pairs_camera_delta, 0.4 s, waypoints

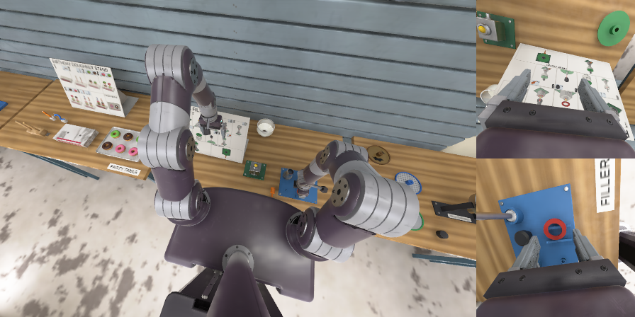R 351 173 871, 28 40 87, -21 91 -36, 66. L -123 -127 807, 0 45 89, -97 -20 10, 94. Base. Camera 1682, 0 -45 -90

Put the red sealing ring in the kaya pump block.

R: position x=+14 y=+15 z=+37 rotation rx=-5.0 ry=+0.4 rz=+0.6 | L: position x=+0 y=+0 z=+0 rotation rx=-0.1 ry=+0.1 rz=+0.0 | base forward=+0 left=+0 turn_left=+0.0
